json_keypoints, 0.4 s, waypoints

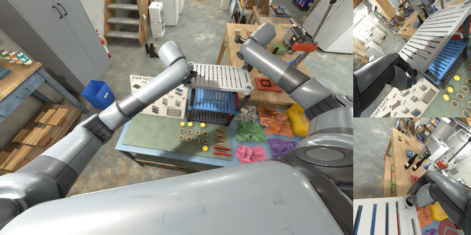R 643 -498 421, 0 1 -100, 60 -80 -1, 0, tips 17 42 123, 24 54 125, 6 54 124, -14 43 57. L 569 -136 421, -1 1 -100, -79 61 1, 0, tips 16 -42 122, 24 -53 124, 6 -45 63, -13 -42 57. Base. Head -10 59. Camera 118 -13 856, 51 -9 -86, -17 -99 0
{"right": {"points": [643.2, -498.4, 541.4, 636.8, -489.6, 421.5, 648.9, -505.5, 421.4], "thumb": [16.6, 41.5, 123.0], "index": [24.1, 54.1, 124.6], "middle": [5.6, 54.1, 123.7], "ring": [-13.5, 42.8, 56.8]}, "left": {"points": [570.3, -137.1, 541.4, 561.3, -129.9, 421.5, 577.2, -142.1, 421.2], "thumb": [15.9, -41.9, 122.4], "index": [24.1, -53.4, 124.0], "middle": [5.6, -45.1, 63.2], "ring": [-13.5, -42.3, 56.8]}, "base": [0.0, 0.0, 0.000], "head": [-0.169, 1.028]}

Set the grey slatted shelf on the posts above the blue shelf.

{"right": {"points": [648.3, -535.6, 531.4, 642.6, -527.1, 411.5, 654.7, -543.0, 411.4], "thumb": [23.0, 73.6, 105.9], "index": [22.1, 35.3, 115.7], "middle": [5.6, 39.5, 115.6], "ring": [-13.5, 42.9, 56.8]}, "left": {"points": [576.5, -174.4, 531.4, 569.2, -167.7, 411.4, 584.8, -180.1, 411.4], "thumb": [24.2, -72.5, 105.3], "index": [22.1, -21.7, 104.0], "middle": [5.6, -44.1, 64.0], "ring": [-13.3, -41.5, 57.3]}, "head": [-0.166, 1.026]}
